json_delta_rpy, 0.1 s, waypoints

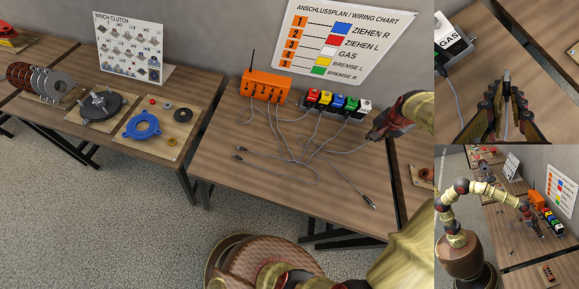R 674 -221 106, 35 -23 -91, -56 -83 0, 13. Base. Camera 40 216 736, 48 20 -85, 38 -93 0

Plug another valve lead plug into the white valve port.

{"arm": {"position": {"x": 21.4, "y": 6.4, "z": 0.5}, "rotation": {"roll": 0.6, "pitch": 0.7, "yaw": 9.5}, "grip": 0.00}, "base": {"forward": 0.4, "left": 0.7, "turn_left": 0.0}}
